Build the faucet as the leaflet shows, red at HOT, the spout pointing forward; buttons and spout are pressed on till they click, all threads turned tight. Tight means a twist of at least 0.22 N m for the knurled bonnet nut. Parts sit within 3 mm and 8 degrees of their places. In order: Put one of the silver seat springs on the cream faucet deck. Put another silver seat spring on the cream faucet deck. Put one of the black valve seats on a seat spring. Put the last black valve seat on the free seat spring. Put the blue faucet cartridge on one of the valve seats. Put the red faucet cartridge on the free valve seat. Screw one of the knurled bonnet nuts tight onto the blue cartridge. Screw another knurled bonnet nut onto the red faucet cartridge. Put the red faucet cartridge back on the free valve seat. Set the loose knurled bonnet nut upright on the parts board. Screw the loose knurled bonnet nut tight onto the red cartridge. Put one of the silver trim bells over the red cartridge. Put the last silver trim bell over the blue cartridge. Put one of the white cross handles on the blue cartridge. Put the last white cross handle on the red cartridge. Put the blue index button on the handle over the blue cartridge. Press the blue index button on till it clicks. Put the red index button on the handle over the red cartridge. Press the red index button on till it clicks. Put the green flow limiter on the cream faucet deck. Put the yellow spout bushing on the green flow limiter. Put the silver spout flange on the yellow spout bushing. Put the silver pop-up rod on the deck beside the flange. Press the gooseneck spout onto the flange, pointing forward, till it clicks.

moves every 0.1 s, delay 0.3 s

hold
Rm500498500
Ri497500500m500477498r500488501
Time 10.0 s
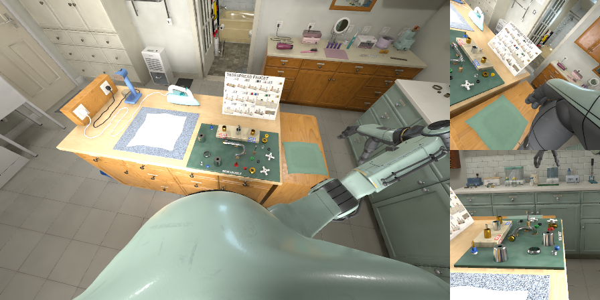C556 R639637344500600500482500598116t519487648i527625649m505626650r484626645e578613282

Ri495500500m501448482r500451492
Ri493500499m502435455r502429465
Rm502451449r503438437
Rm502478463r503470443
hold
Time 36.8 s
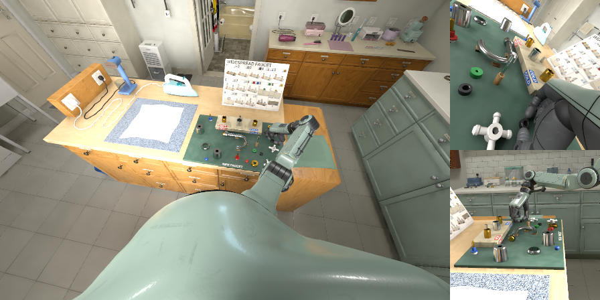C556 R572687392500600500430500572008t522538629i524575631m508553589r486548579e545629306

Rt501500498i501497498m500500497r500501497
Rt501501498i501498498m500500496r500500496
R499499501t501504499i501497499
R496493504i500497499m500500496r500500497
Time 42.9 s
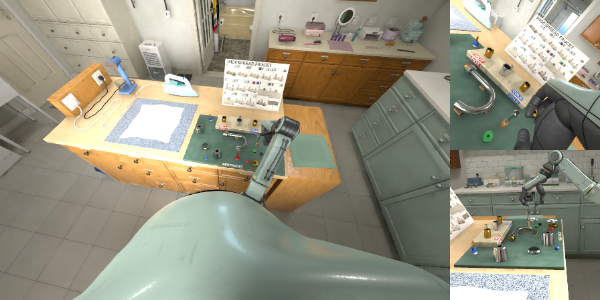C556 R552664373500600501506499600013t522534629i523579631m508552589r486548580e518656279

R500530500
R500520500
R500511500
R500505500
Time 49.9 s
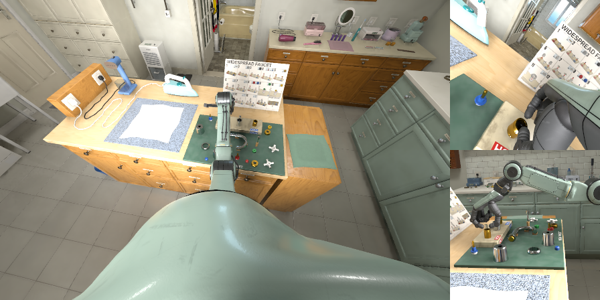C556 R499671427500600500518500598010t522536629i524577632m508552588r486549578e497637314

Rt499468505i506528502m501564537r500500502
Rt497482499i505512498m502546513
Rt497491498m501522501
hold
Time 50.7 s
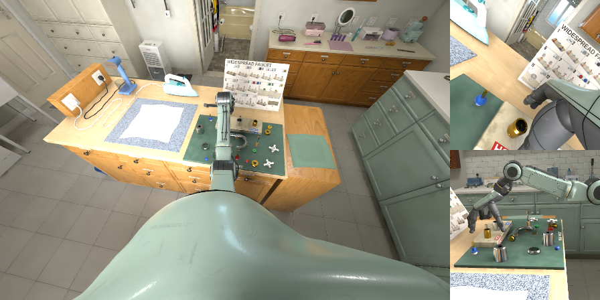C556 R499671427500600500518500598116t520487647i530621651m508625650r486549580e497637314

R494499502t500512501i500491500m500489500
R493499503500501500500i501490499m500489500
R492498503t500507500i501490500m500489500
R491498504t500504499i500489500m500489500
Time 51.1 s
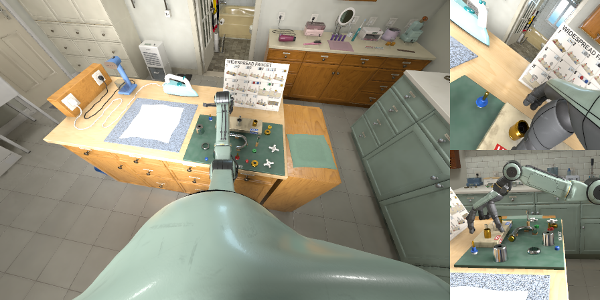C556 R497670428500600500518500598102t519495648i530615650m508617649r486549580e496637315

R490499504t500502498i500490500m500489500
R489499504t500505499i500489500m500489500
R488498504t500508500i500489500m500489500
R488498505t500510500i500489500m500489500
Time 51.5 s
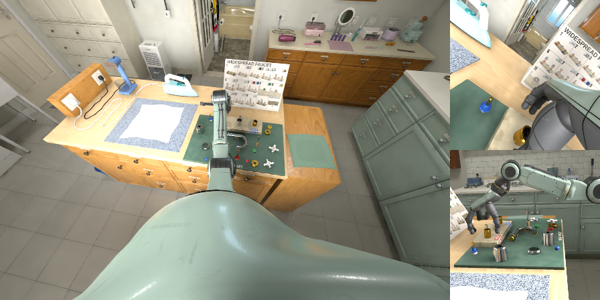C556 R493670430500600500519500598080t520503649i531602650m508603650r486549580e494635316

R487498506t500511500i500489500m500488500
R485498506t500511500i500495500m500490500
R485498505t500511500i500495500m500495500
R487498505t500511500i500497500m500497500
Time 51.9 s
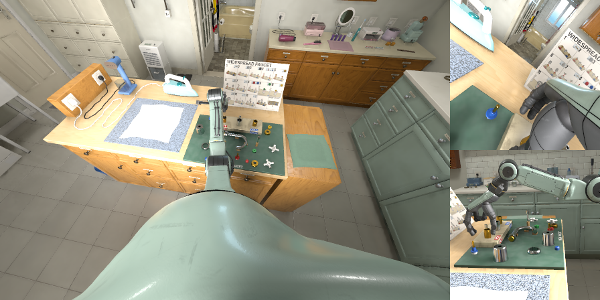C556 R487669432500600500519500598056t520513649i531588650m508589650r486549580e492633318

R487497505t500502500i500499500m501500500
R488498504t501510498i499493499m500493498r500500498
R489499504t500501500i500499500m500499500r500500499
R490499504t500504500
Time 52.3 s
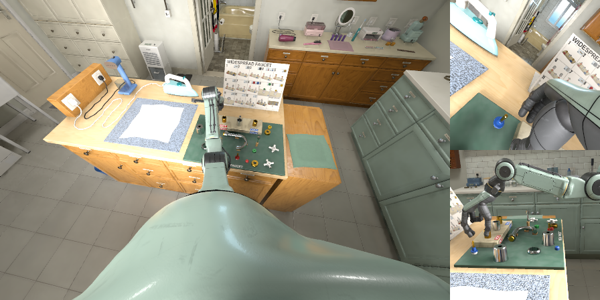C556 R481668434500600500519500598039t520525649i531583650m508583650r486549580e489630321

R491498504t500509499i500497500m500498500
R493499503t502524494i499489497m500490496r500500497
R494499502t499500500i500501500m500501500r500500501
R495499502
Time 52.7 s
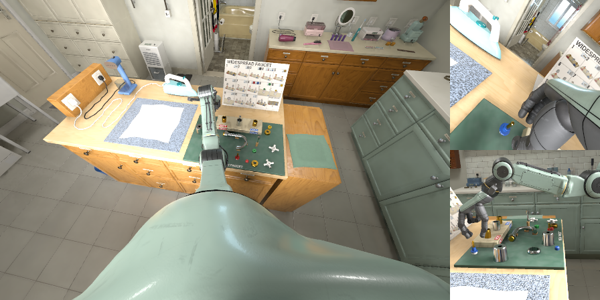C556 R477668436500600500519500598032t520530648i531581650m508581649r486549579e486628322

R496499502
R497500501m500503501
R497500501
R498501501
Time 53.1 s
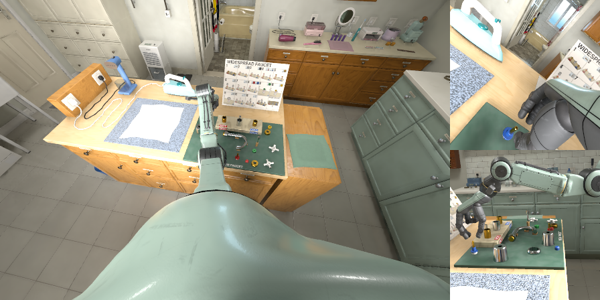C556 R474667437500600500519500598031t519532648i531581650m508581649r486549580e485627323

R499502500
hold
hold
hold
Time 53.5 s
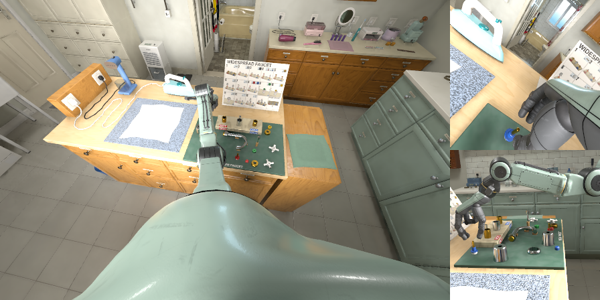C556 R473668437500600500519500598033t519530648i531582650m508582650r486549580e485627323

R501508500
R501516501
R501524500
R500527500
R500525499
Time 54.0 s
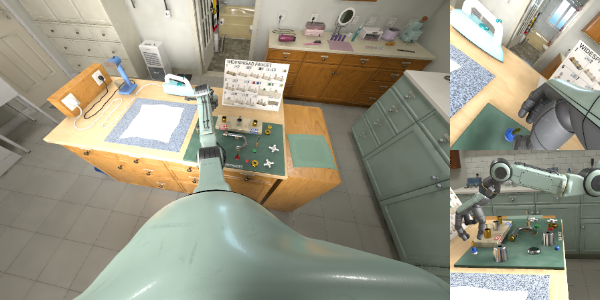C556 R474670438500600500519500598033t519530648i531582650m508582650r486549580e485627323

R500517500
R500509500
hold
hold
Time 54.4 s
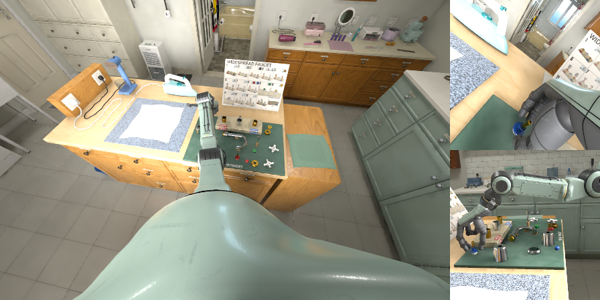C556 R474681437500600500519500598033t519530648i531582650m508582650r486549580e485628322

hold
Rt501503500i500497500m500497500
Rt501504500i500495500m500495500
Rt501504500
Rt500504500i500495500m500495500
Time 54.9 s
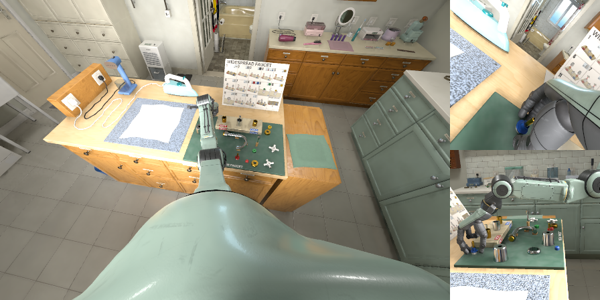C556 R474682438500600500519500598032t519530648i531582650m508582650r486549580e485628322

Ri500495500m500495500
Rt500503500i500495500m500495500
Rt500498500i500499500m500498500
Rt500503499i500499499r500500499
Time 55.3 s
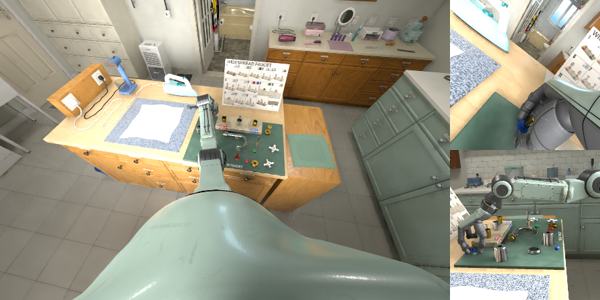C556 R474682438500600500519500598022t520535648i531576650m508575650r486549580e485628322

Rt501507499i499498499m500499499r500500496
hold
R500495499m500498499r500500496
R502486499i500496500m500496499r500500497
R508475498i500496499r500500497
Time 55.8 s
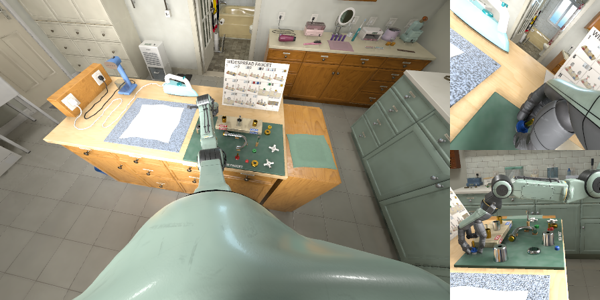C556 R474682438500600500519500598020t520535648i531574650m508574650r486549578e485628322

R517466496r500500497
R527465493r500501497
R538470491
R545476489t500506498r500501498
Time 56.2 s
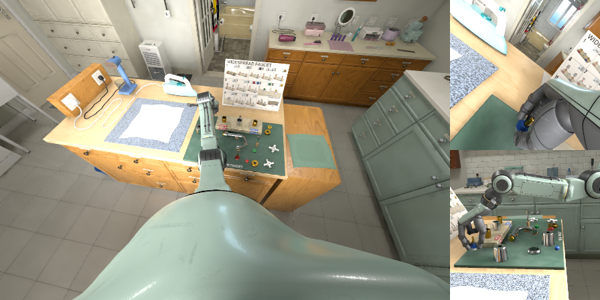C556 R476674437500600500519500598020t520536649i531574650m508574650r486549574e487629321

R549483487
R550488487r500501498
R551492487
R551496487
